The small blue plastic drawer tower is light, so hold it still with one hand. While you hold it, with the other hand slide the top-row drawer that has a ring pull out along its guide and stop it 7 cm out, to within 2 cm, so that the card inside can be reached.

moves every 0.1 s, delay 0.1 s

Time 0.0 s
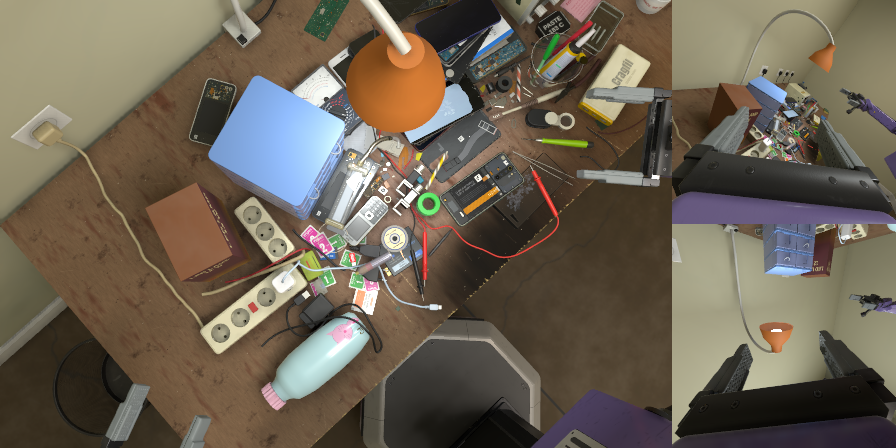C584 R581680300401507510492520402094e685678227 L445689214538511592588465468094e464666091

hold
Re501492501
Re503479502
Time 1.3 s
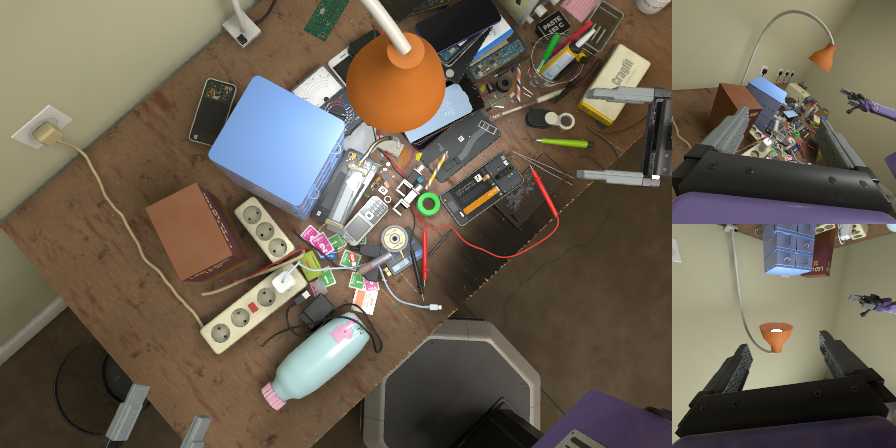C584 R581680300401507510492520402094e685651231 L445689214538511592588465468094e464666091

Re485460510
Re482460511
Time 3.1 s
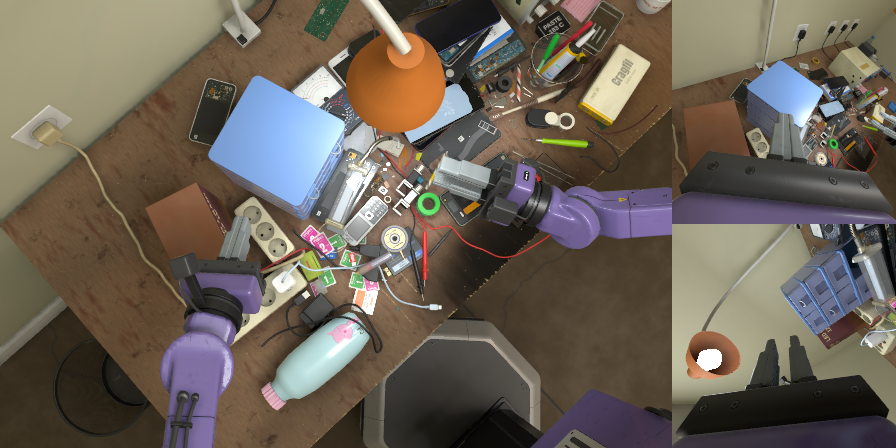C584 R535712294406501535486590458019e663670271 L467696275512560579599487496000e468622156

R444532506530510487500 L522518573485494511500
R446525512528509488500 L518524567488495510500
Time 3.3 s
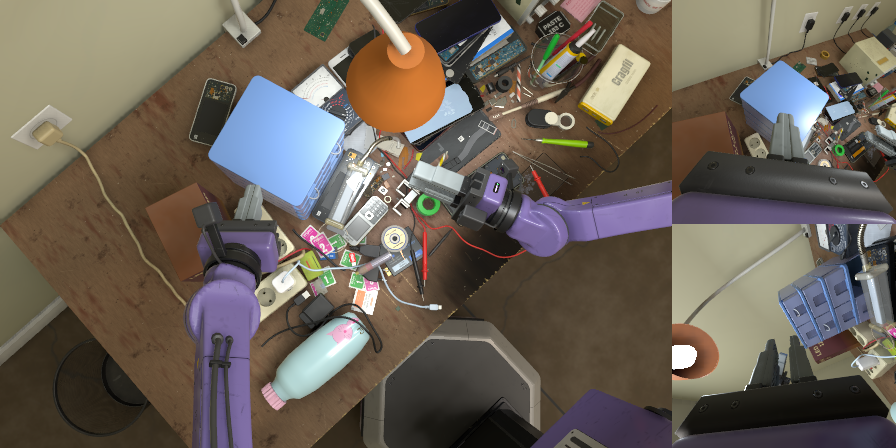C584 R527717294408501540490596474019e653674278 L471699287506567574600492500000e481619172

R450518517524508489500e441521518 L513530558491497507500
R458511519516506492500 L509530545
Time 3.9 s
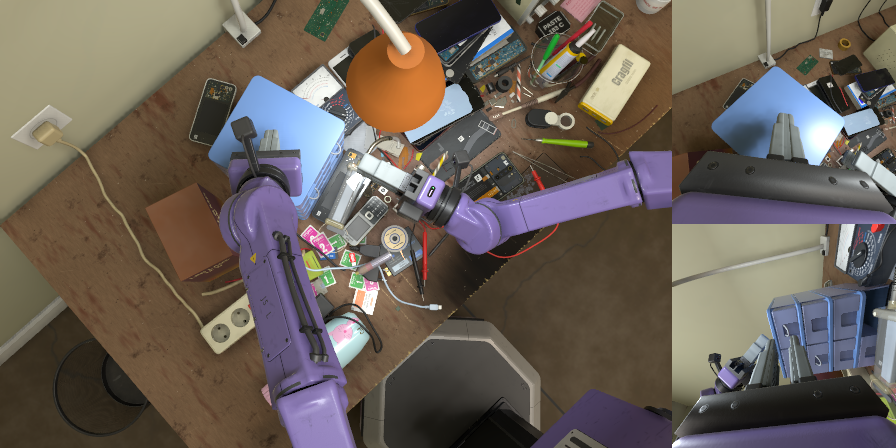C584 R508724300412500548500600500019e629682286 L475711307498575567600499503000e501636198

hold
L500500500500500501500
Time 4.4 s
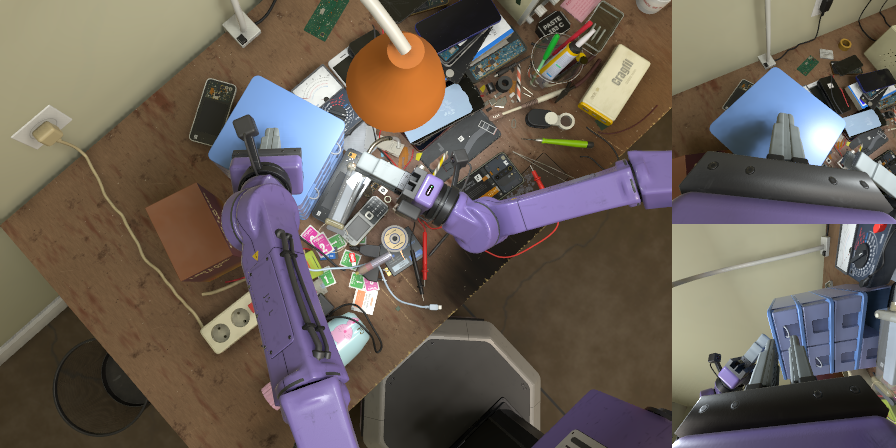C584 R508724301412500548500600499019e629682286 L475711308498574567600500503000e502637198

L500504500
L500508499
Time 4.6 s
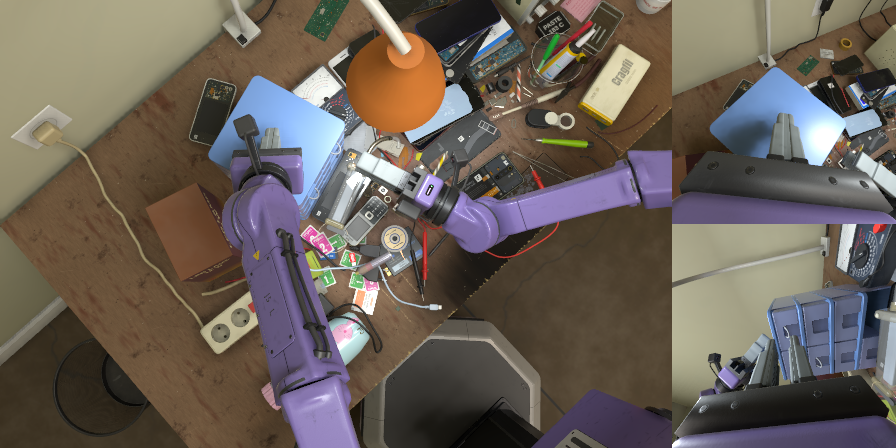C584 R508724301412500548500600499019e629682286 L475711308498574567600500503000e502637198

L500512499
L500513500
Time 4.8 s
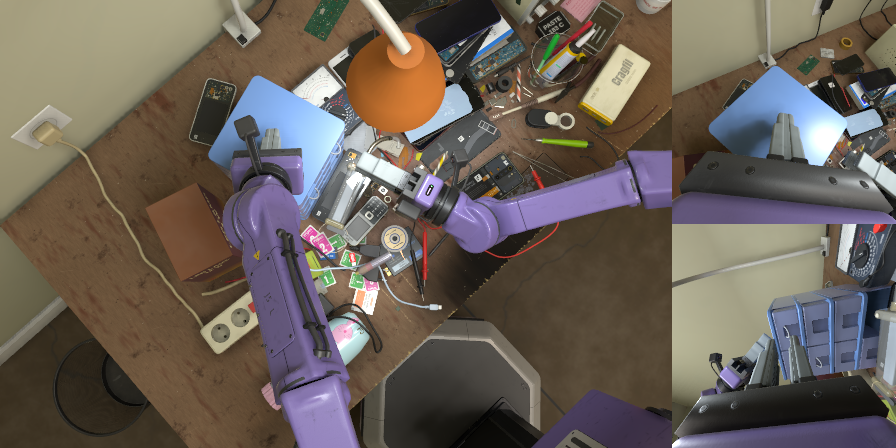C584 R508724301412500548500600499019e629682286 L475712308498575567600500503000e502638199

L500512500
L500511500
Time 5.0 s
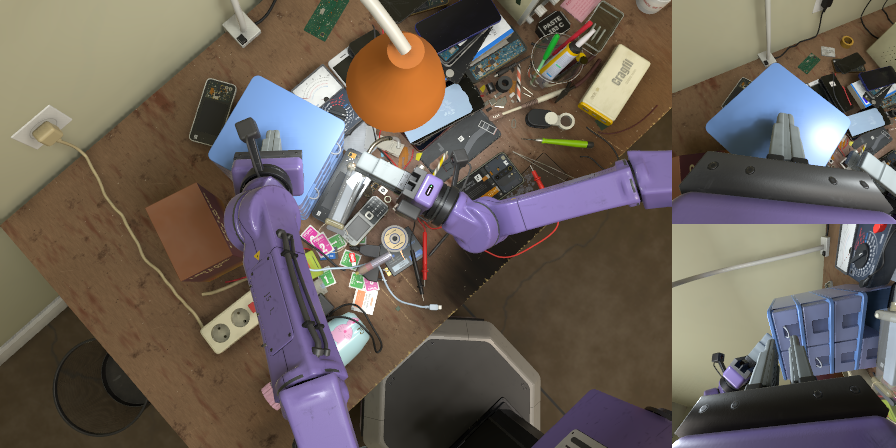C584 R508724301412500548500600499019e629682286 L475715308498575567600500503000e501638199

L500509500
L500508500
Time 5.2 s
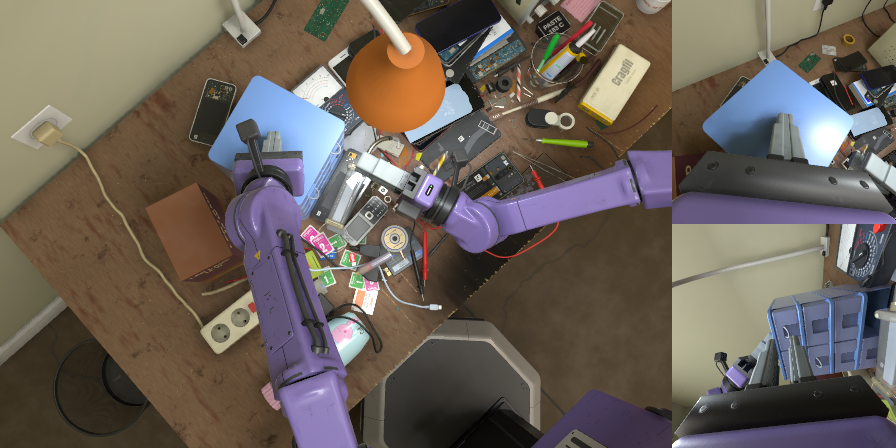C584 R508724301412500548500600499019e629682286 L475716308498575567600500503000e501640199

L500509500
hold
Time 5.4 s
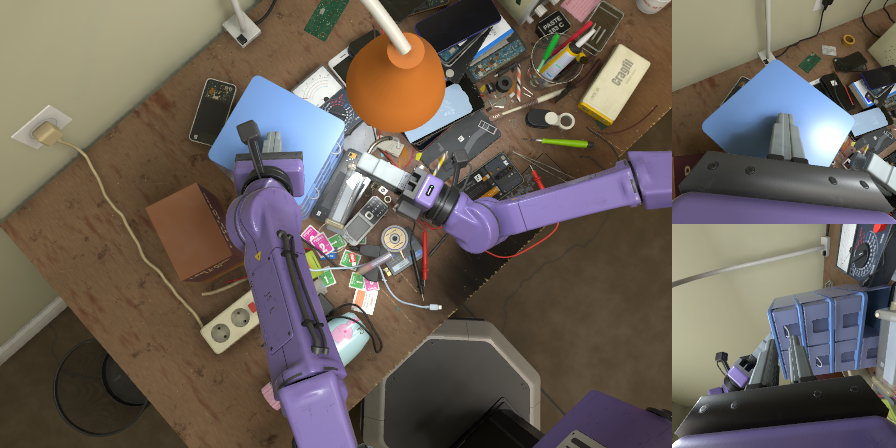C584 R508724300412500548500600500019e629682286 L475716308497574567600500503000e501640199

L500508500
hold
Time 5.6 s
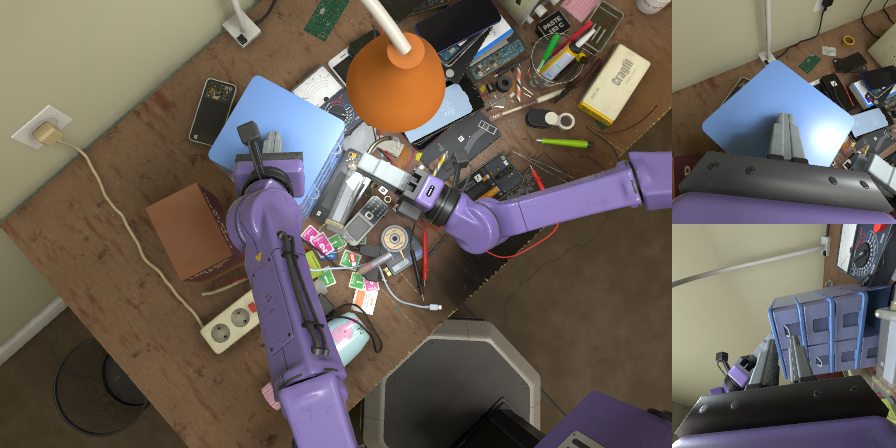C584 R508724300412500548500600500019e629682286 L475716308497574568600501503000e501640199

hold
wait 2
R491502505
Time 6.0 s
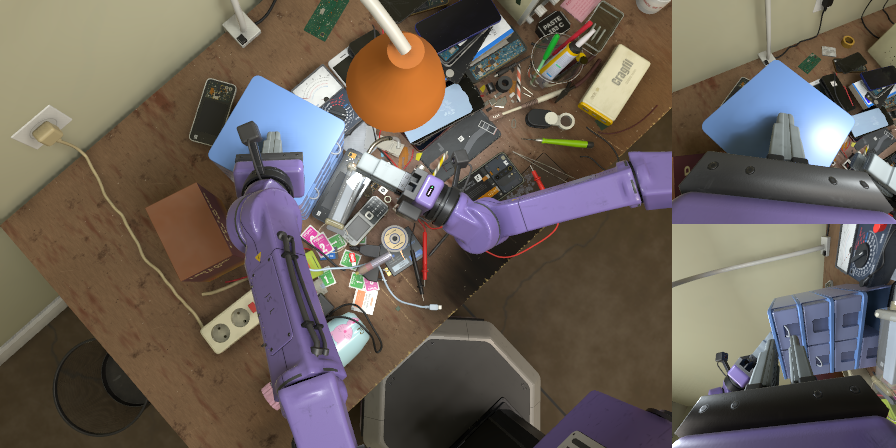C584 R508724300412500548500600500019e629682286 L475716308497574568600500503000e501640199

R484504509
R477505512
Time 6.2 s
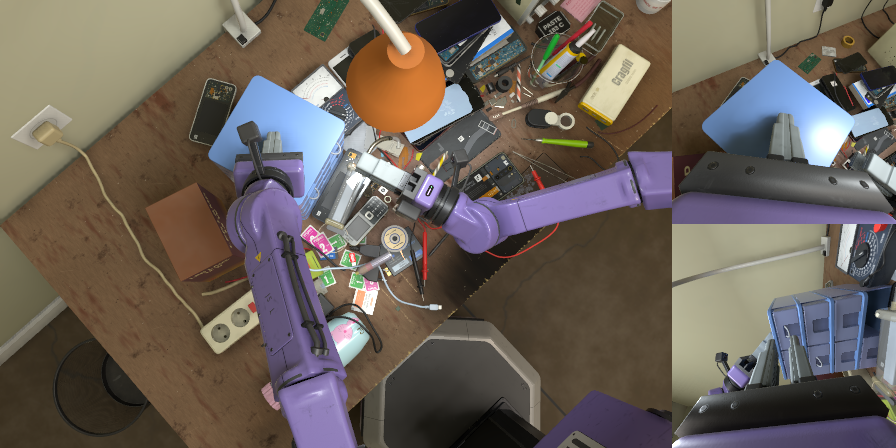C584 R508724301412500548500600500019e628682286 L475716308497574568600501504000e501640199

R475506513
R479504512
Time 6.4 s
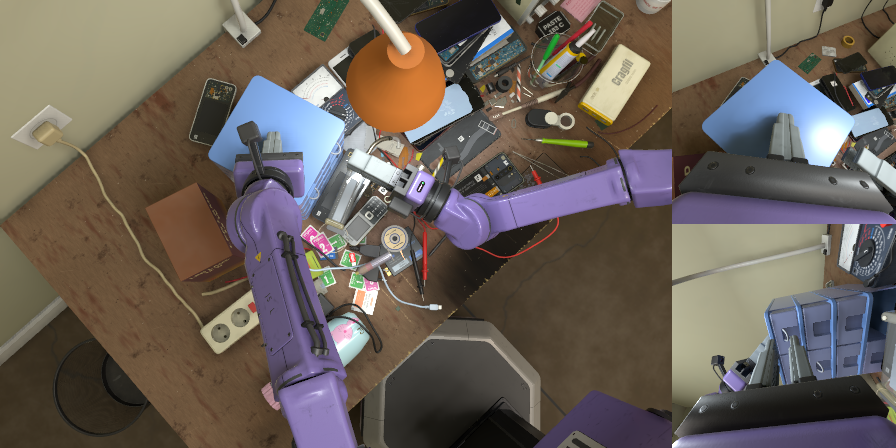C584 R504725303412500548500600500019e625683287 L475716308497574568600500504000e501640199

R484503509
R489501506
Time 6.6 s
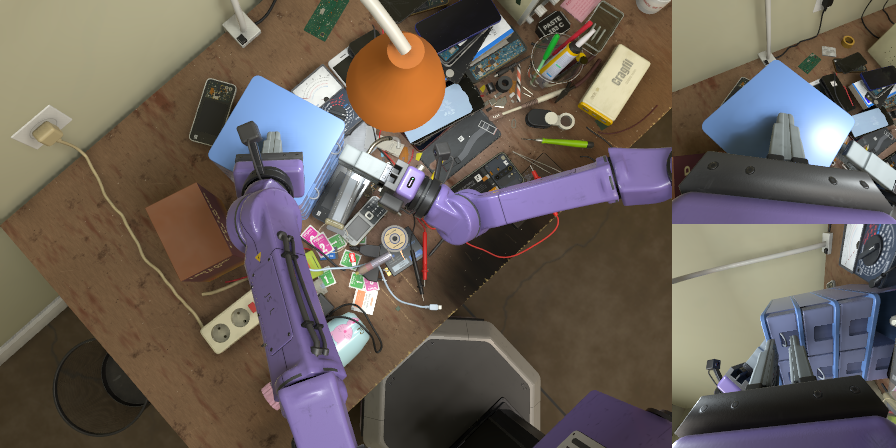C584 R501725304412500548500600500019e622683287 L475716308497574568600500504000e501640199

R493501504
hold
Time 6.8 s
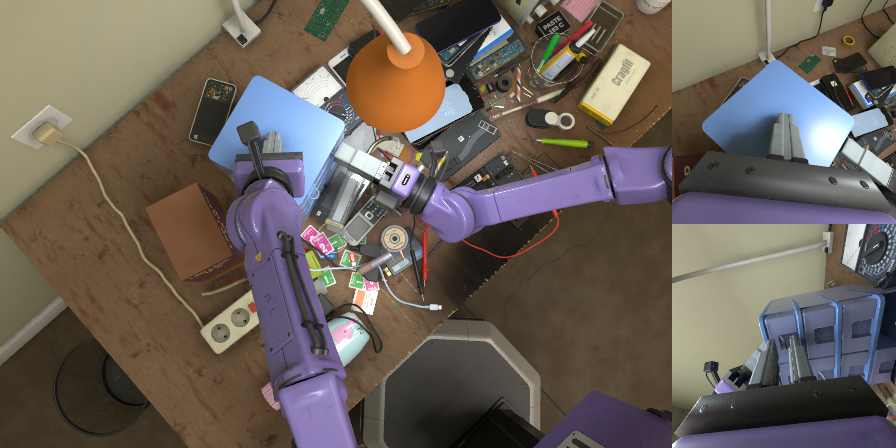C584 R499725305412500548500600500019e620684287 L475716308497574568600500504000e501640199

hold
hold
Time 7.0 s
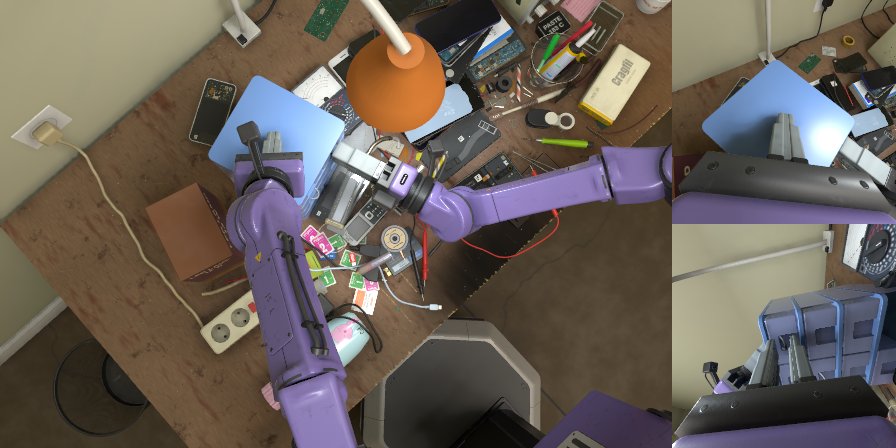C584 R499725305412500548500600500019e619684287 L475716308497574568600500504000e501640199

R499501502500500500496
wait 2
R499501501
hold
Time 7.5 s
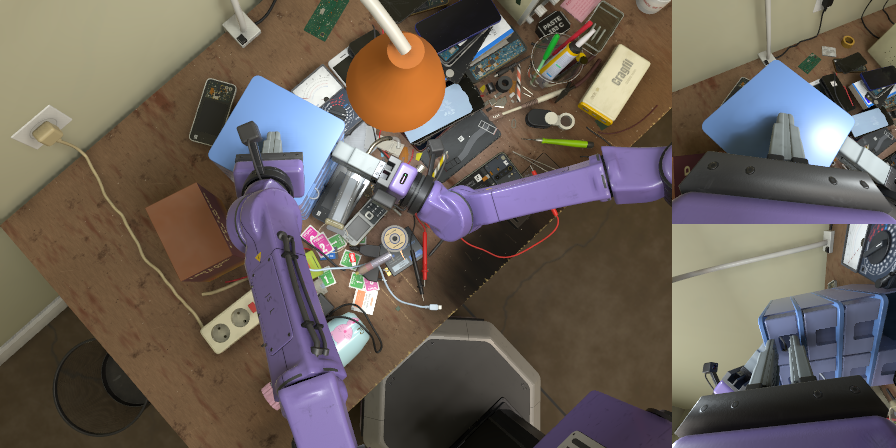C584 R499725305412500548500600500019e619684287 L475716308497574568600500504000e501640199

R499501501500500500496
hold
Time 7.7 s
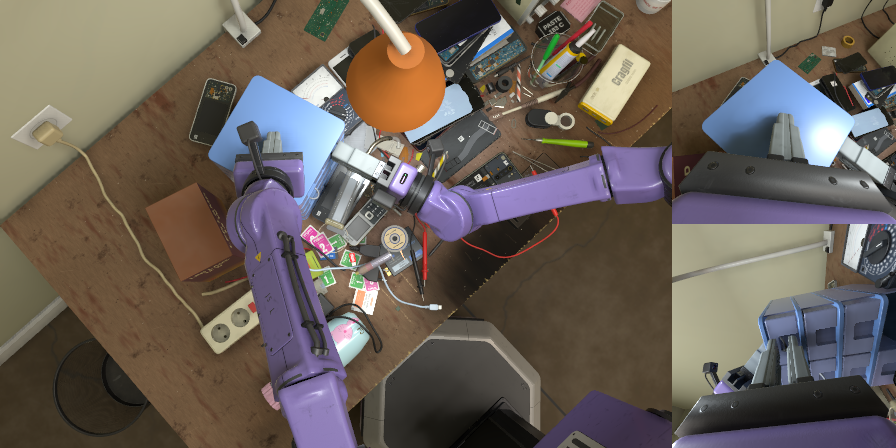C584 R499725305412500548500600500015e619684287 L475716308497574568600500504000e501640199

R499501501500500500497
hold
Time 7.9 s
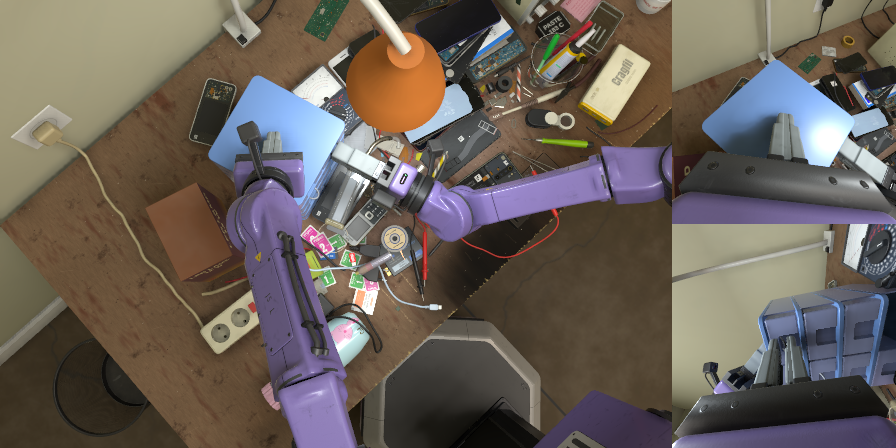C584 R499725305412500548500600500011e619684287 L475716308497574568600500504000e501640199

R499500501500500500497
hold
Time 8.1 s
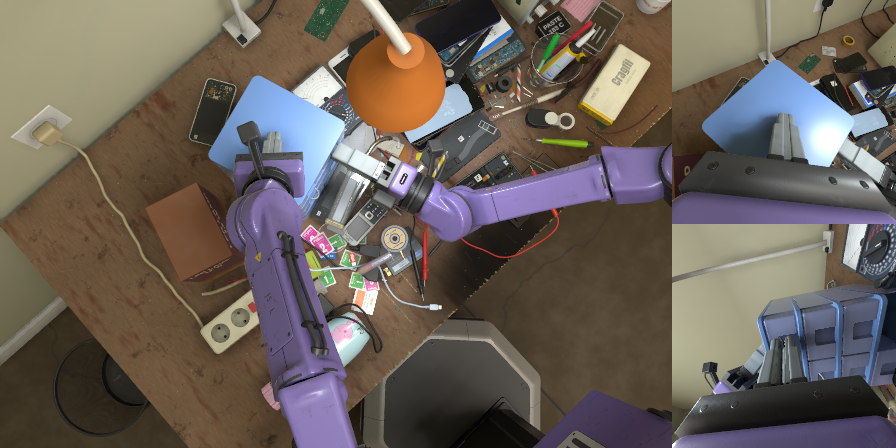C584 R499725305412500548500600500006e619684287 L475716308497574568600500504000e501640199

hold
R499500501500500499505
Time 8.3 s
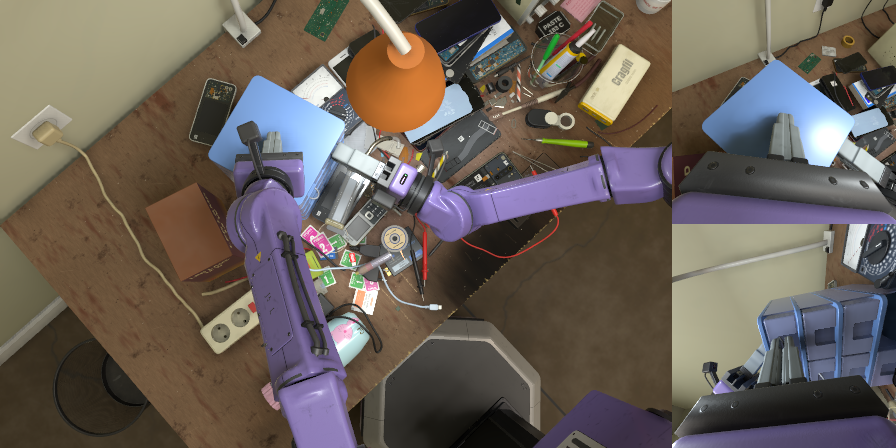C584 R499726305412500548500600500005e619684287 L475716308497574567600500504000e501640199

hold
hold
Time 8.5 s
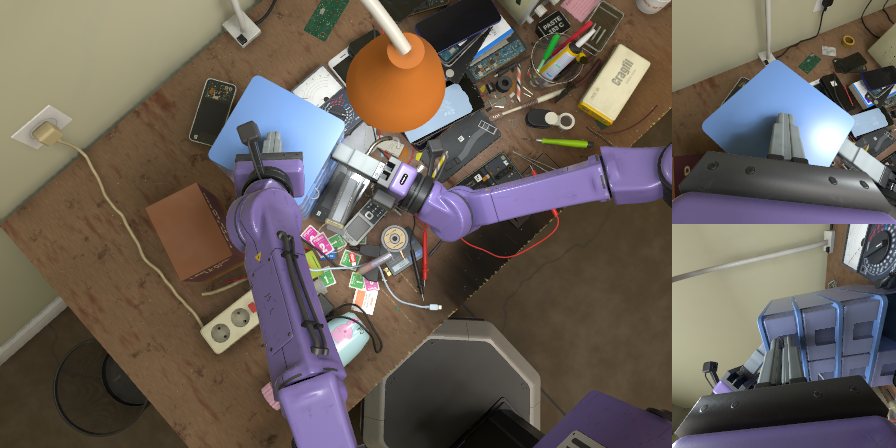C584 R499725305412499548500600500005e619684287 L475716308497574567600500503000e501640199

R499500501500500500500
hold
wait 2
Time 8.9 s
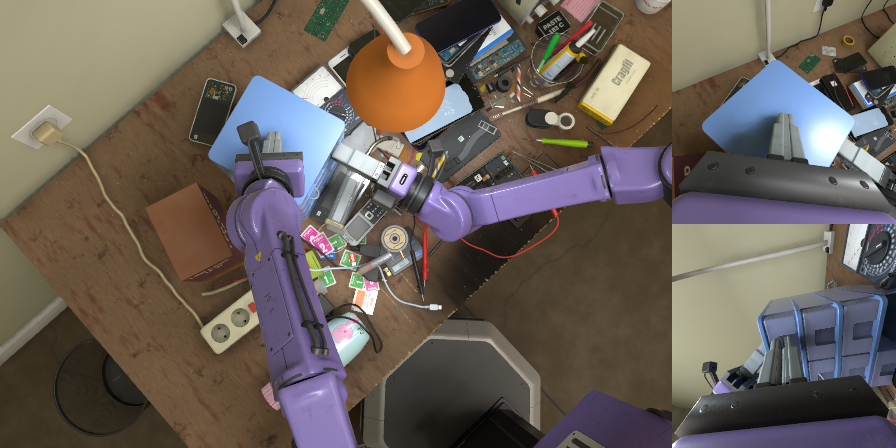C584 R499725305412500548500600500005e619684287 L475716308497574567600500503000e501640199

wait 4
R498500502
hold
hold
hold
R500500500
R502500499
R506500497
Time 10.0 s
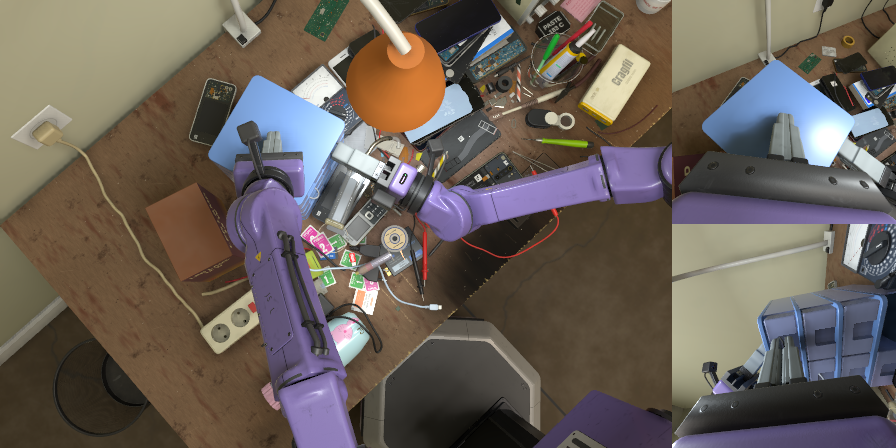C584 R499725306412500548500600500005e619684287 L475716308497574568600500504000e501640199

R510499495
R514500493
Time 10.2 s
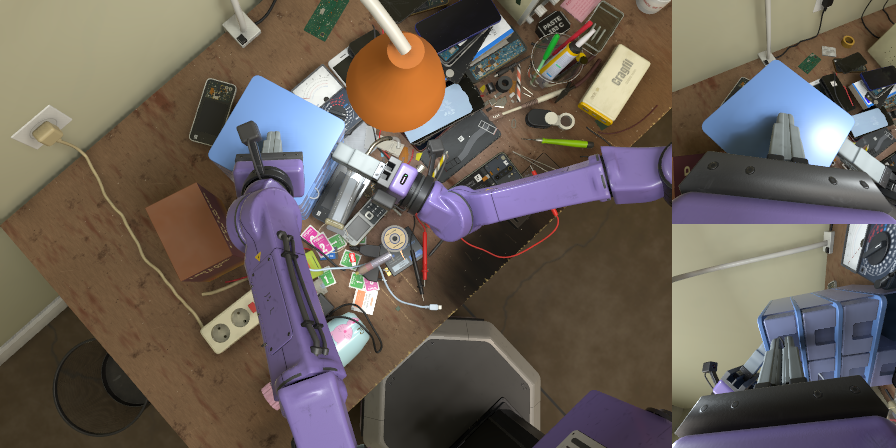C584 R499726305412500548500600500005e619684287 L475716308497574567600500504000e501640199

R516500491 L500507499
R519500490
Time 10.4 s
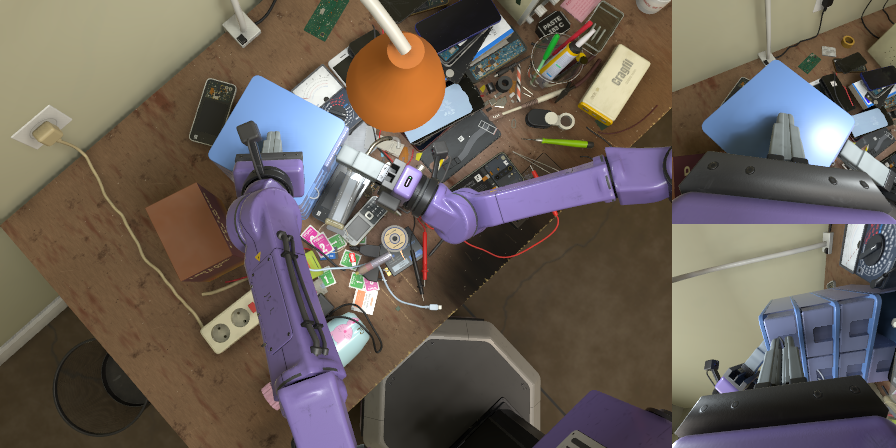C584 R501725304412500548500600500005e621684287 L475716308497574567600500503000e501640199

R521499489
R521499489
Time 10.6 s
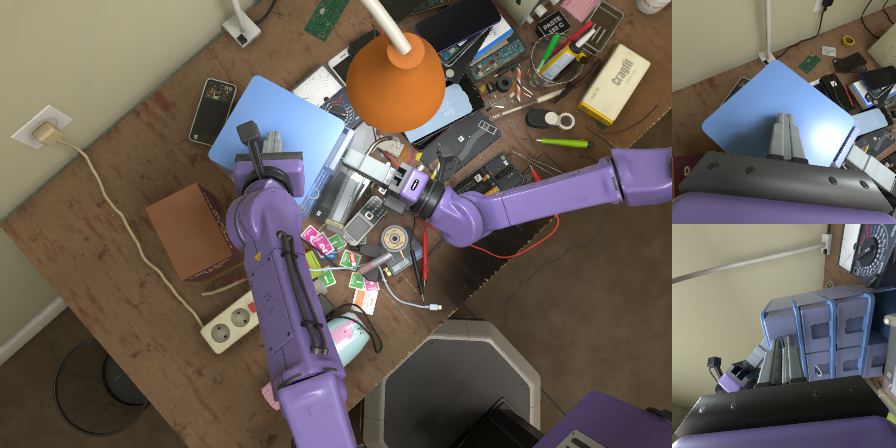C584 R504726303412500548500600500005e624683287 L475716308497574567600500503000e501640199

R520499489
R518499491
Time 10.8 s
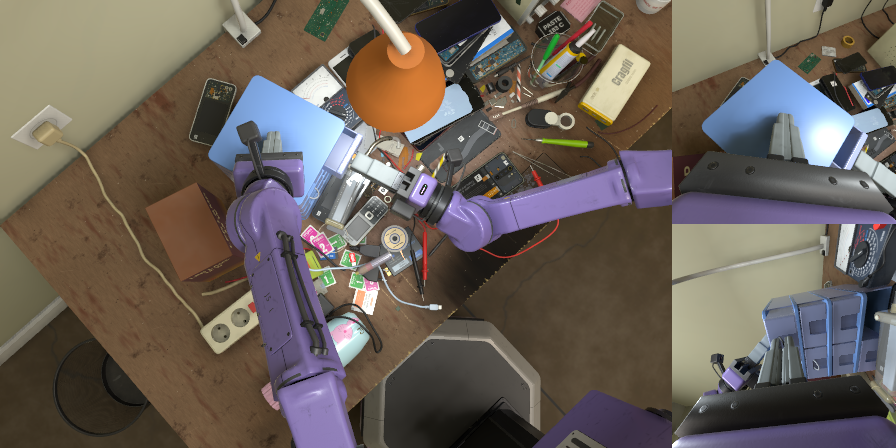C584 R507726301412500548500600500005e627683286 L475716308497574568600500503000e501640199

R516499492
R513500494
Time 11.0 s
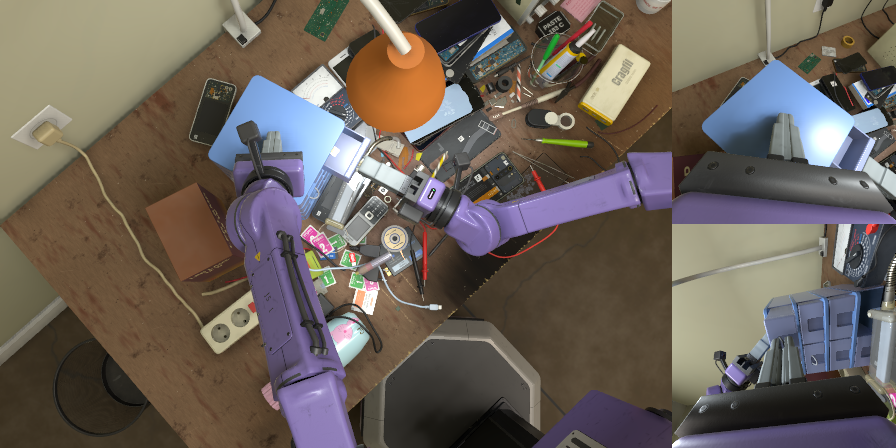C584 R510725299412500548500600500005e629682286 L475716308497574568600500503000e501640199

R510500495
hold
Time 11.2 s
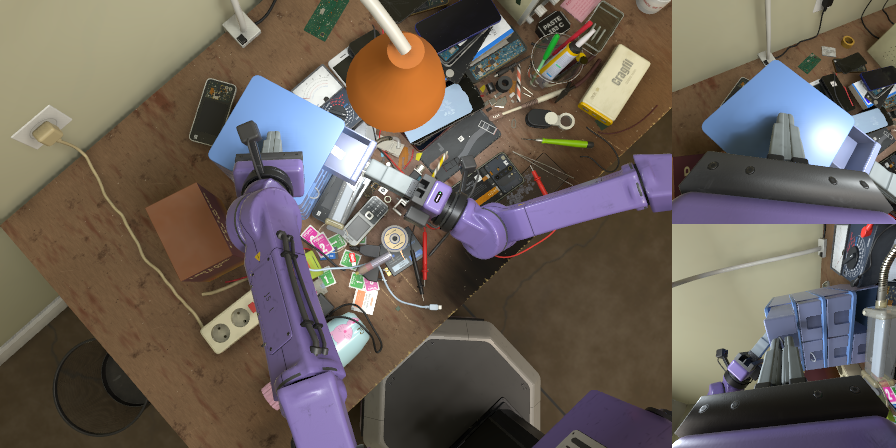C584 R512725298412500548500600500005e631682286 L475716308497574568600500503000e501640199

hold
hold
